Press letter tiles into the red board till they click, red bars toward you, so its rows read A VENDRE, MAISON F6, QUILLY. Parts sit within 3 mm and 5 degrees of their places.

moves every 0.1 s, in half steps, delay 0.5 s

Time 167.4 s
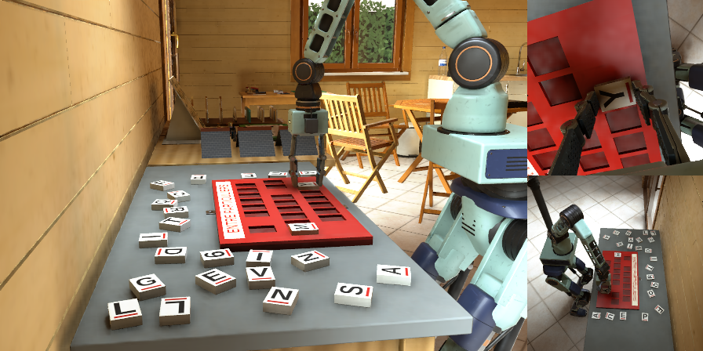C514 R529579584500600500599500513053e568433563

hold
R500500502500500500513
hold
hold
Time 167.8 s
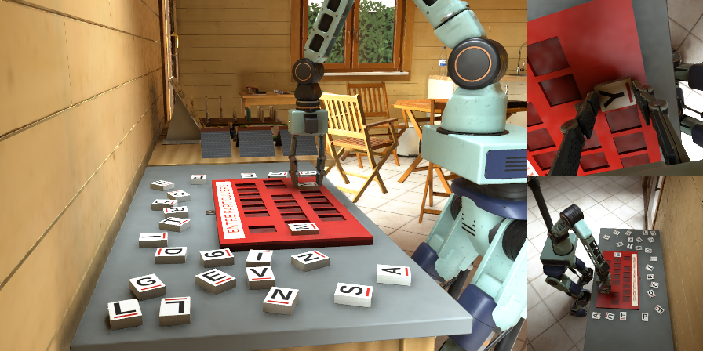C514 R529579584500600500599500513053e569433563

R500500500
hold
hold
R500492500
R500480500
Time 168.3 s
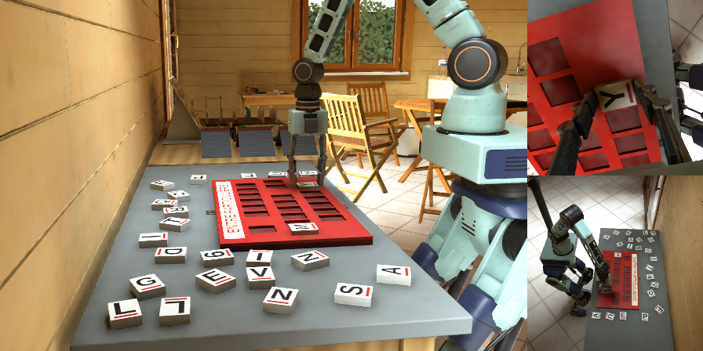C514 R529579584500600500599500513066e569433563

R493476505500494500500
R483480515500482500500
R463486534500462500500
R442492553500438500500
R425496568500420500500
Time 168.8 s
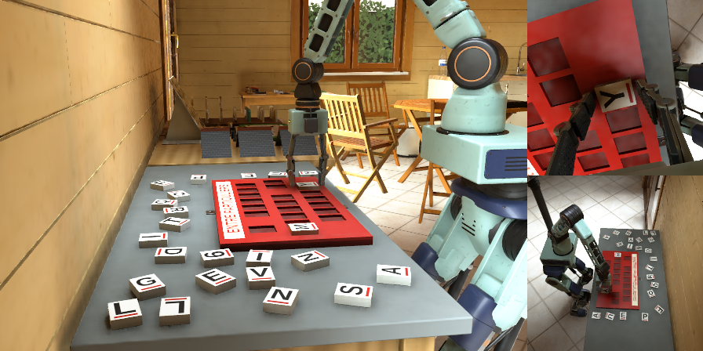C514 R529578584500600500599500513066e570432562

R418498575498412500500
R415500578500410500500e483562572
R413502580500408502500e481570570
R415504576500410502500
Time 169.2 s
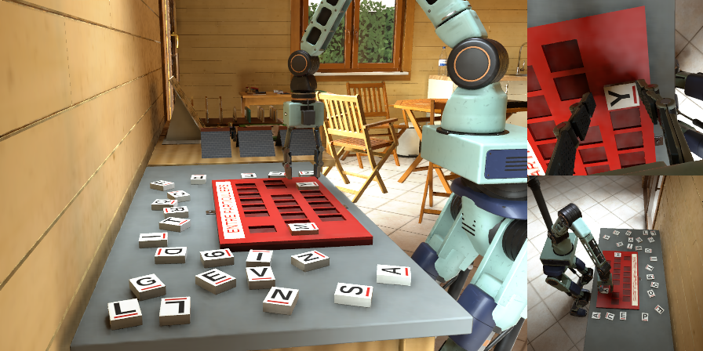C514 R523574589500600500594500533066e570434566

R418506573499414504500
R434510559501430504500
R454514542502452502500
R474512522502472502500
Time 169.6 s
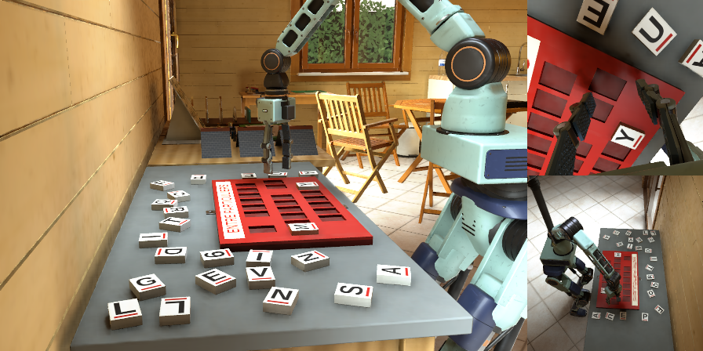C514 R505573606501600500553500585066e565448581

R488506508
hold
hold
hold
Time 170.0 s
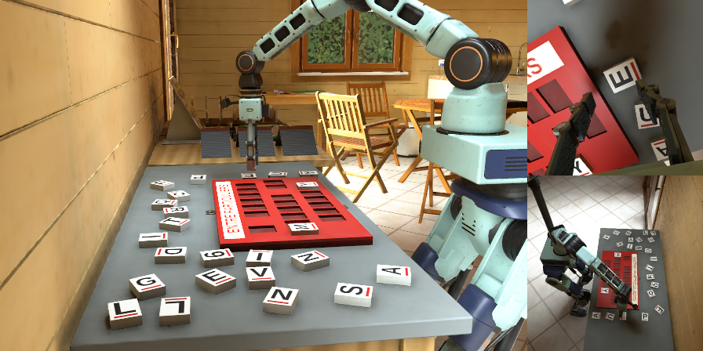C514 R489575621501600499495501600066e559464590

R504514501
R508526501
R506528501
R502522500500500500478
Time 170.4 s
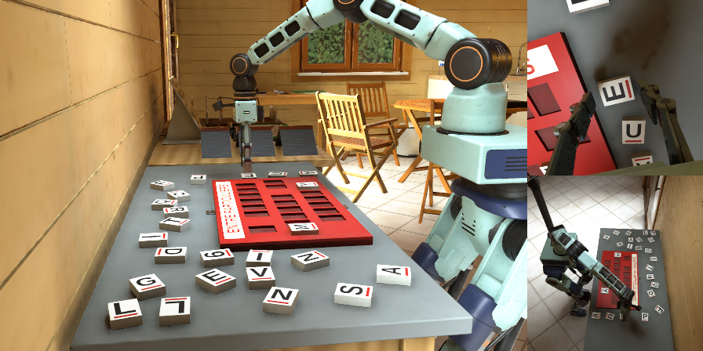C514 R488576622500600500490500599066e559465590

R500514498
hold
R500502500
hold
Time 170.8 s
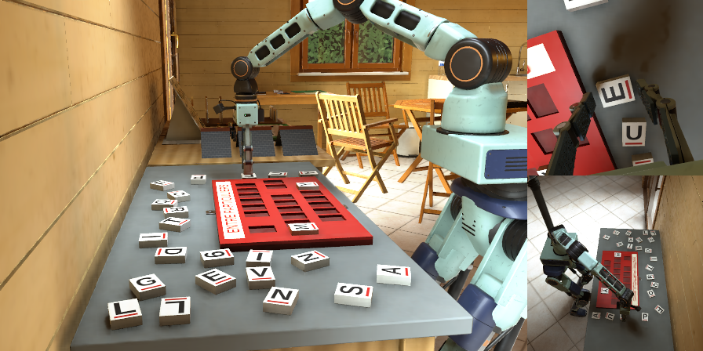C514 R489580623500600500490500600066e559467591

hold
R500480500
R500460498500502500500
R499452492500512500500
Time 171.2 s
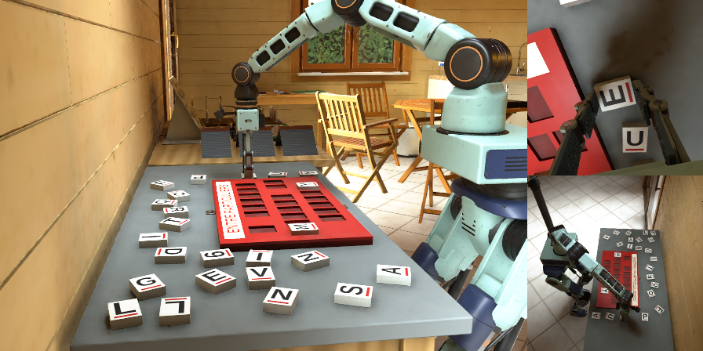C514 R489582622500600500490500600053e558468591

R499460482500526500500
R498472465500550498500
R499482451500572498500e494466466
R498490441500584500500
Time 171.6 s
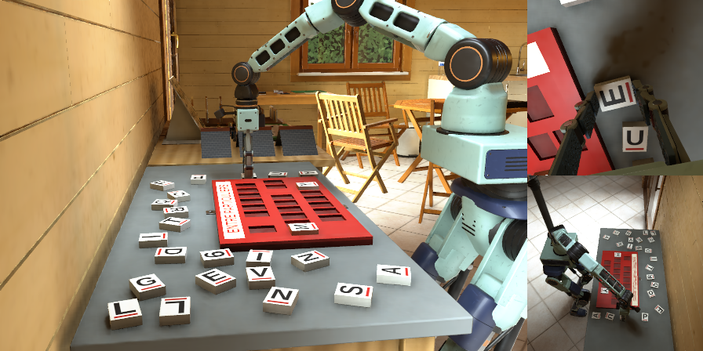C514 R489579622500600500490500600053e559465591

R499496437500590500500
R499498435500592498500
R497500437500592498500
R498502441500590500500
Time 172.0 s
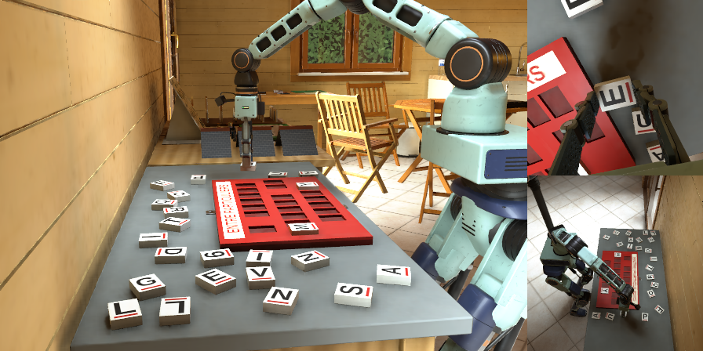C514 R488571615500600500526500596053e559458585

R499502447500580500500
R499504459500560500500
R500506476500536498500
R500514490498518500500
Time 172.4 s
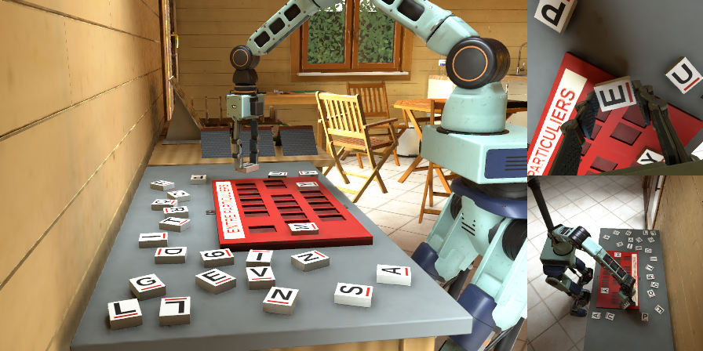C514 R488571603500600500577500564053e555451573

R501520496
R500516500
hold
R500500500502500500500
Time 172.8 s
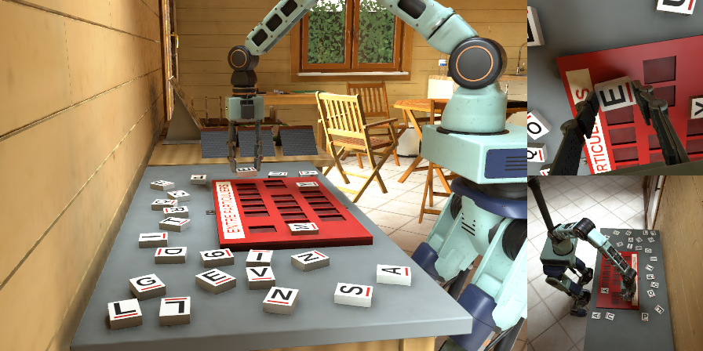C514 R488571592500600500599500517053e552448565

hold
hold
R500510500
R500518500
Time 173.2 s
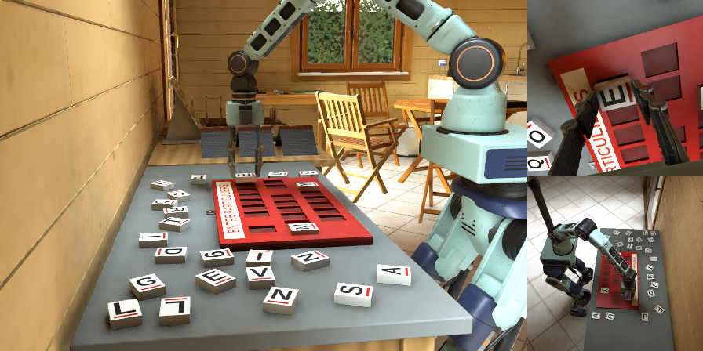C514 R488575592500600499599500512053e551450566

R500520500
R500518500e498512510
R500518500
R500518502
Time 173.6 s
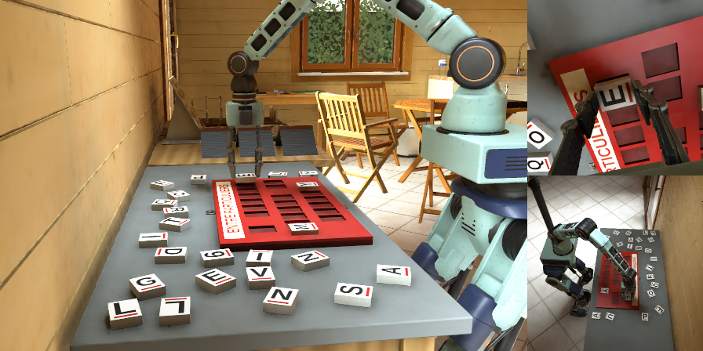C514 R488575592500600500599500512053e551450565

R500520502
R500522500
R500522502
R500520502
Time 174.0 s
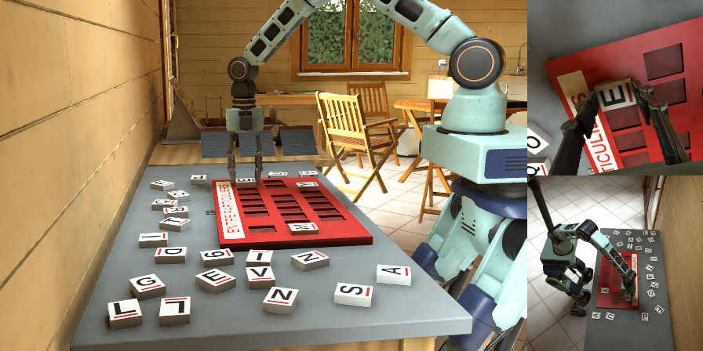C514 R488579592500600500599500512053e550452567

R500510502
R500500502
R500498502
hold
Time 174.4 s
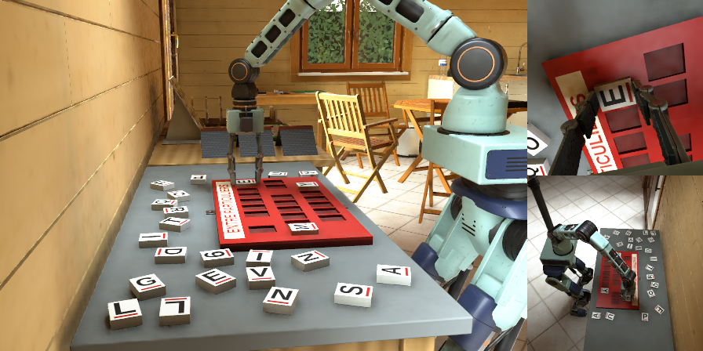C514 R488579592499600500599501512053e550452567

hold
R500498502500500498513
hold
hold
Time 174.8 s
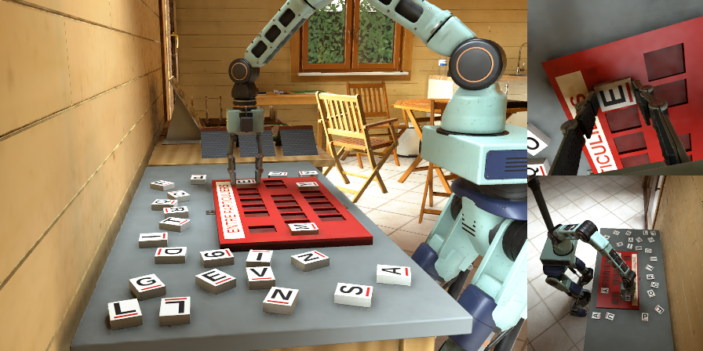C514 R488579592499600500599501512053e551452567

hold
R500494498
R500482498
R500476490
R499478473
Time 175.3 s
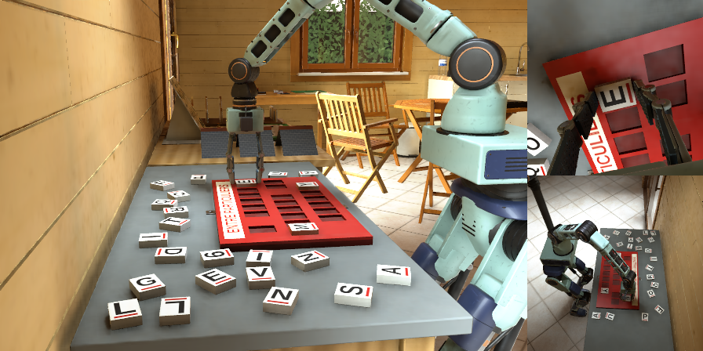C514 R488579592500600500599500512066e551452567

R496484444500498500500
R492492409500496500500
R490496384500496500500
R491498370500494500500
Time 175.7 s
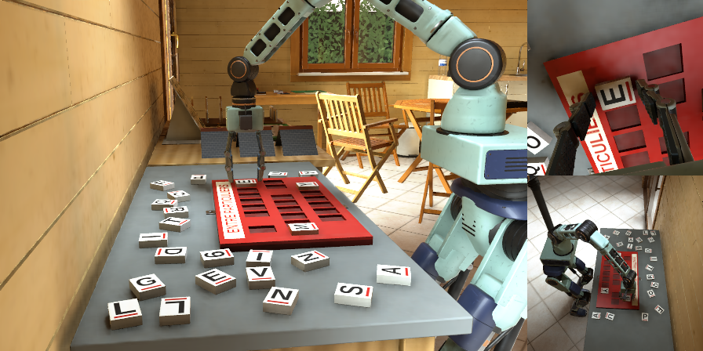C514 R488576591500600500599500512066e551450566

R491498370500494500500
R491498368e492492442
R491500368500496500500
R491500366500494500500
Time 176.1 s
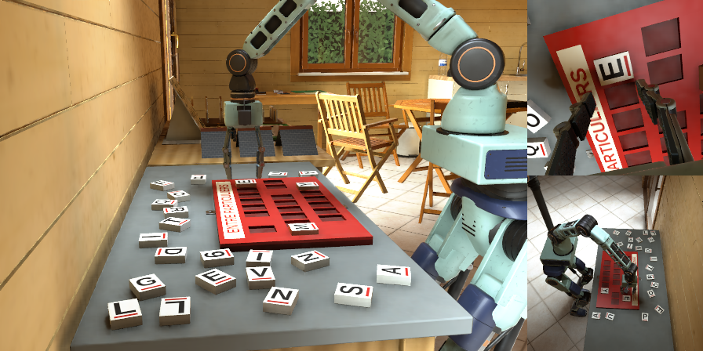C514 R486573576500600500599500514066e551446556

R492500364498494500500
R489500368498494500500
R489500368500494500500
R490500366500494500500
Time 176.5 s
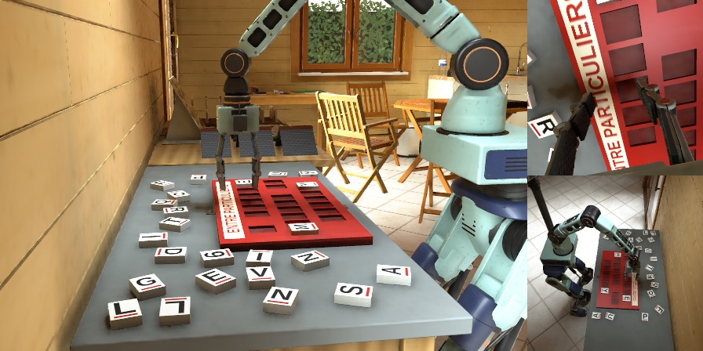C514 R484573547500600500598500518066e549444542

R491502368500494500500e488522441
R490502364498494500500
R489504368498494500500
R492506377
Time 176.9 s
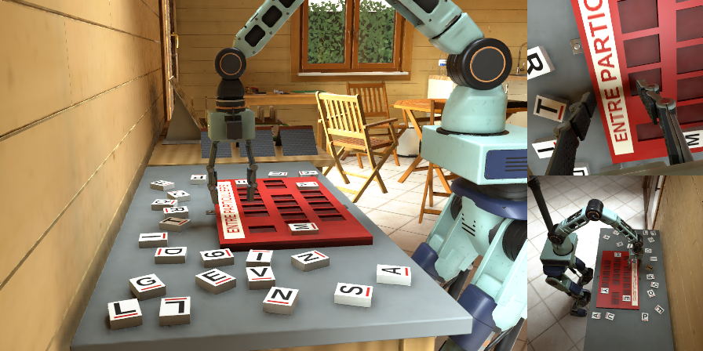C514 R481573518500600500598500522066e547445526

R494510399500496502500
R494514432
R496510465
R498504487
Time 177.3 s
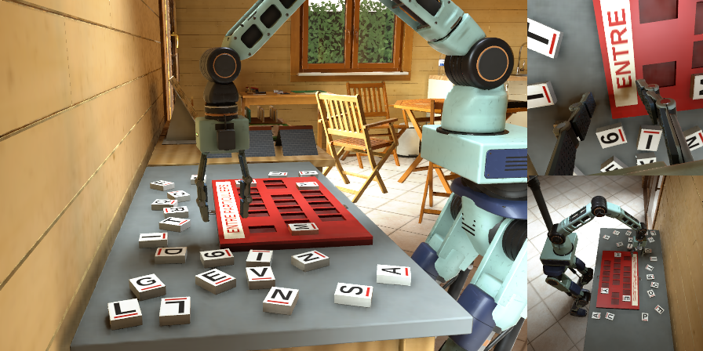C514 R479573488501600500596499526066e544452512

hold
hold
R500514500
R502528500
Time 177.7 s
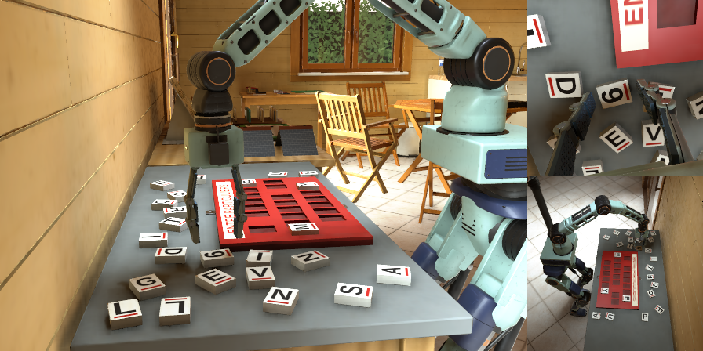C514 R478576468500600501596500529066e543458503

R502532500
R500524500500500500478
R500514500
R500506500
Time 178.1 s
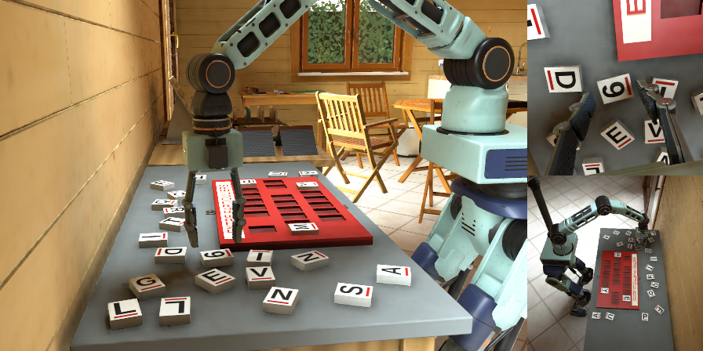C514 R478577468500600500596500529066e543459503

hold
hold
hold
hold
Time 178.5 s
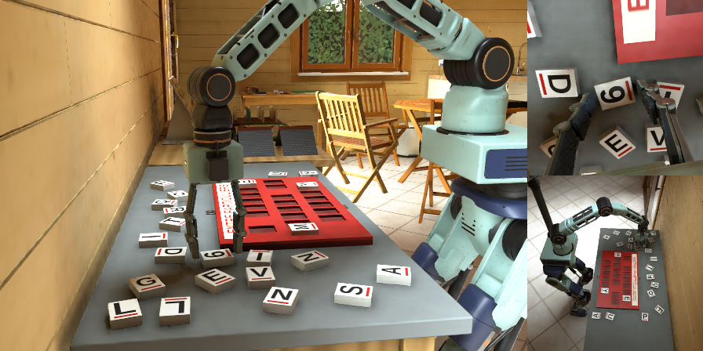C514 R478582468500600500596500529056e541462502

R500480500
R499460504
R503452519
R507458538500502500500
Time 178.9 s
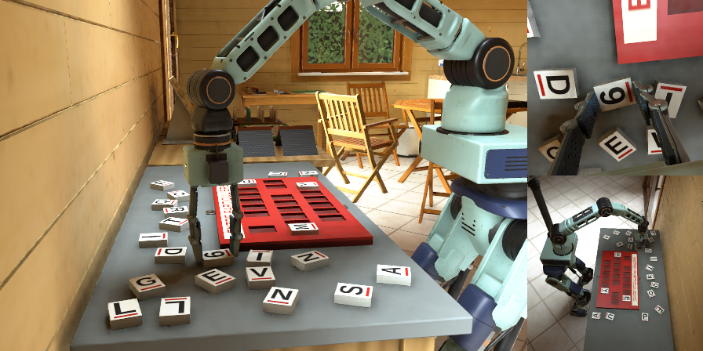C514 R478582468500600500596500529053e541462502

R516470570
R520482601500504500500e515454562
R525490622498504498500
R526494627498504498500
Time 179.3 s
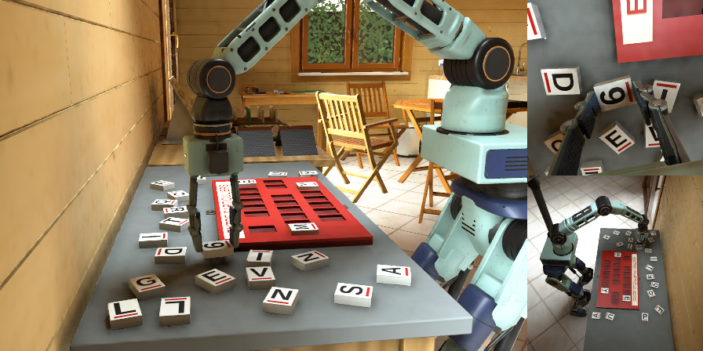C514 R478575470500600500596500529053e544457504

R528498625500506498500
R528500627502506498500
R526500629502504500500
R526500629500504500500
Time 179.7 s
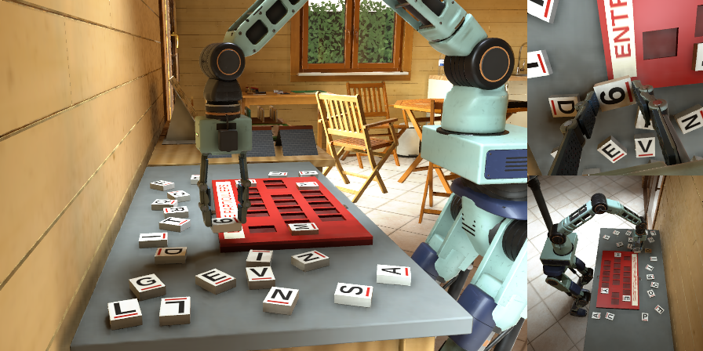C514 R483571493500600499597501526053e548447516

R528500629500504498500
R528500625500504498500e515488564
R527500623502506500500e517492564
R526500627502506500500e517496562
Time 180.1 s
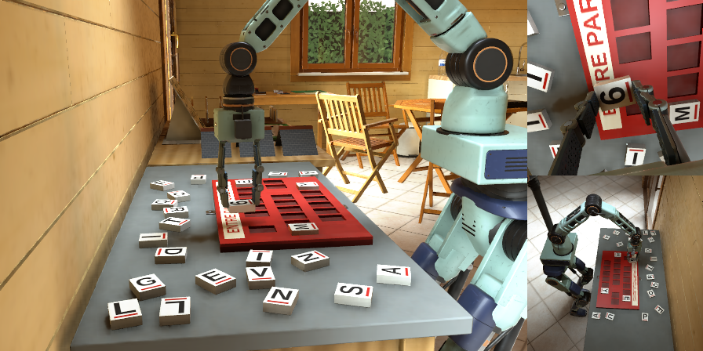C514 R488570518499600500597501523053e552440529

R526502629500504498500
R526500627500504500500
R528500629502504500500
R526500625502504500500
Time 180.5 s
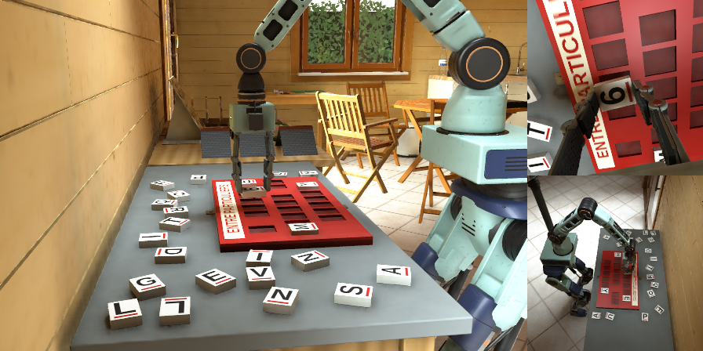C514 R495570546499600500598501519053e556437544

R525504622500506500500
R521504609
R518506582502502500500
R511508551
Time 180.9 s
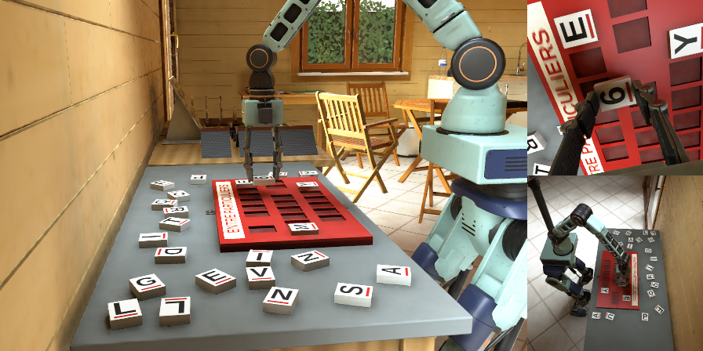C514 R502570578500600500599500516053e560437557

R504514523502502498500
R501520506
R500514500
hold
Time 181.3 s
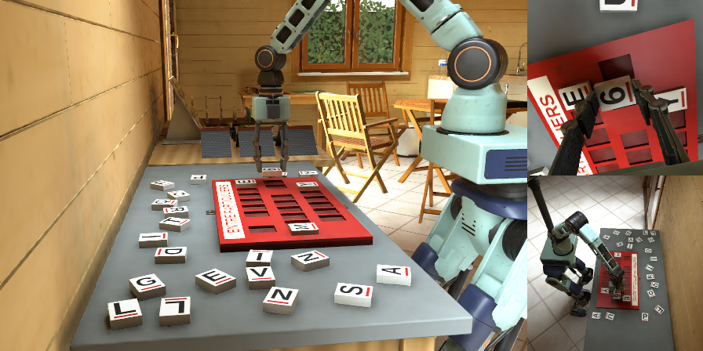C514 R506572597500600499599501513053e563440568

hold
hold
R500510498
R500520498
